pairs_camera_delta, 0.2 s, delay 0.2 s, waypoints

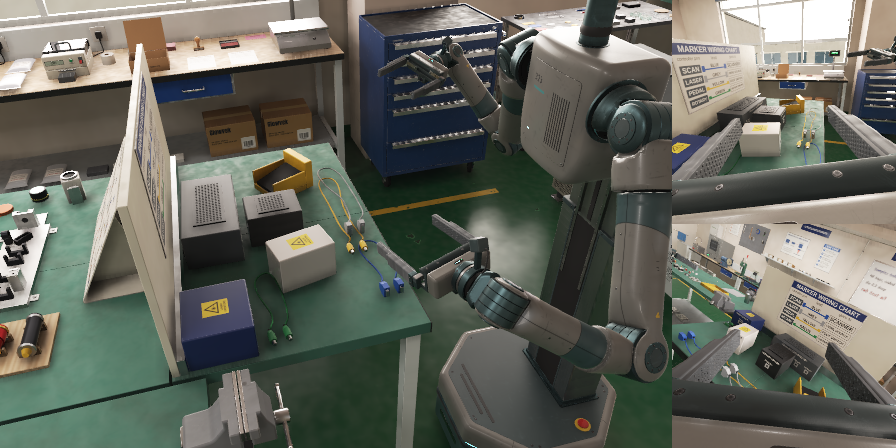R 190 -431 1655, -72 48 -50, -68 -60 42, 128. L 153 23 1109, -49 -43 76, 86 -41 32, 128. Base. Camera 968, -4 -82 -58

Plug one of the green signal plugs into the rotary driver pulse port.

R: rotation rx=+0.0 ry=-0.1 rz=+0.0 | L: position x=+1 y=+0 z=+0 | base forward=+37 left=-97 turn_left=+9.0
